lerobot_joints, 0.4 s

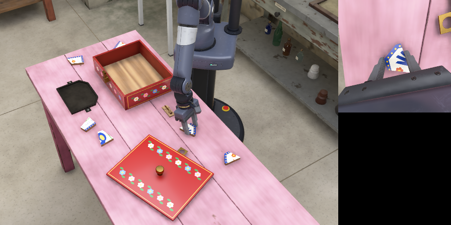R joints 2 55 93 28 29 91, 519 38 18, 11 22 -97, 89 -46 0, 49. Torso joints 545. Base. Camera 1728 186 1363, -68 -14 -72, -19 98 -1
{"j1.pos": 1.7, "j2.pos": 54.8, "j3.pos": 93.0, "j4.pos": 28.1, "j5.pos": 28.9, "j6.pos": 91.2, "grip.pos": 44, "t1.pos": 545.3, "forward.pos": 0.0, "left.pos": 0.0, "turn_left.pos": 0.0}

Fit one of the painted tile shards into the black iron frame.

{"j1.pos": 2.2, "j2.pos": 52.3, "j3.pos": 94.4, "j4.pos": 28.2, "j5.pos": 28.7, "j6.pos": 90.1, "grip.pos": 35, "t1.pos": 545.2, "forward.pos": 0.1, "left.pos": -0.1, "turn_left.pos": 0.0}
